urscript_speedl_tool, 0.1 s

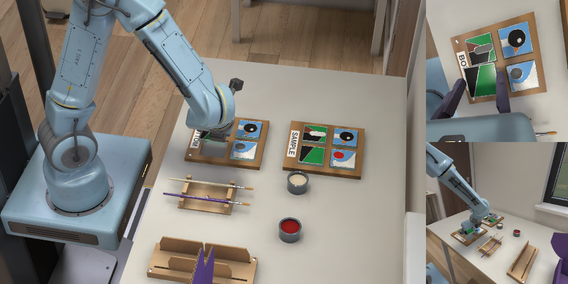R -8 1135 1205, 12 86 50, 97 0 -24, 57. Camera 1193, -2 70 72, 100 3 0

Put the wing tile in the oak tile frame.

speedl(in_tool([-0.050, 0.008, 0.038, 0.05, 0.01, -0.09]), a=5)
rq_move(80)
